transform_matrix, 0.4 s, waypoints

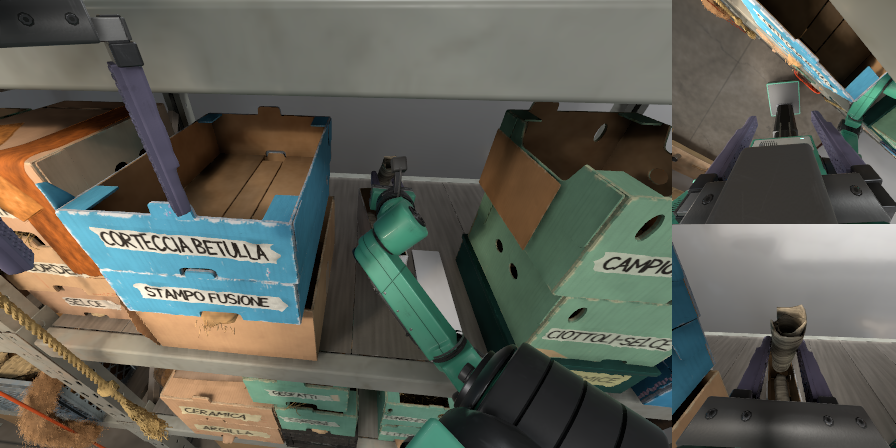R 487 -507 1276, 75 -65 -13, -66 -74 -8, 35. L 330 -29 1472, 0 0 -100, 0 -100 0, 80. Camera 119 -57 1582, 61 -50 -62, -64 -77 0
right matrix: 0.038 -0.664 0.747 0.487 -0.147 -0.743 -0.653 -0.507 0.988 -0.084 -0.126 1.276; gripper: 0.035
left matrix: 1.000 0.000 -0.002 0.330 0.000 -1.000 0.002 -0.029 -0.002 -0.002 -1.000 1.472; gripper: 0.080

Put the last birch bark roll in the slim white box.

right matrix: 0.093 -0.670 0.737 0.487 -0.172 -0.740 -0.651 -0.506 0.981 -0.066 -0.184 1.238; gripper: 0.031
left matrix: 1.000 0.000 -0.001 0.330 0.000 -1.000 0.001 -0.029 -0.001 -0.001 -1.000 1.472
